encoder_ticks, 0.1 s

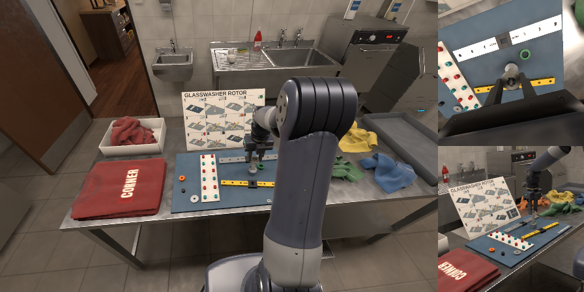R joints 7 36 86 0 57 -8, 517 -58 116, 1 0 -100, 0 -100 0, 37. Torso joints 527. Base. Head -6 45. Camera 22 145 706, 70 -7 -71, -10 -100 0
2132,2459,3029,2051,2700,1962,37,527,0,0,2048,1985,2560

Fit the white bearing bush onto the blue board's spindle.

2133,2468,3031,2051,2688,1961,0,527,0,0,2048,1985,2560
